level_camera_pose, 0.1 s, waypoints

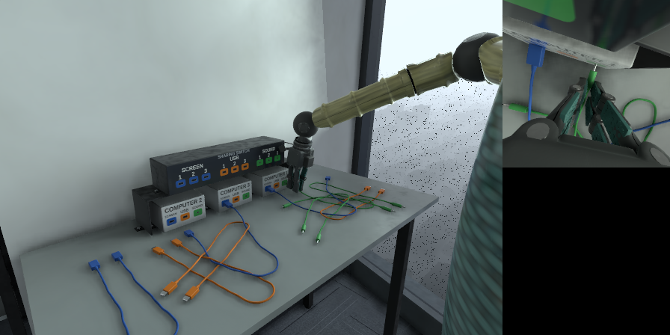R 153 397 1038, -12 98 13, 76 0 65, 10. Camera 430, -1 30 95, 100 2 0
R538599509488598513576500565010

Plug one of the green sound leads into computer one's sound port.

R537598511488598513576501565000
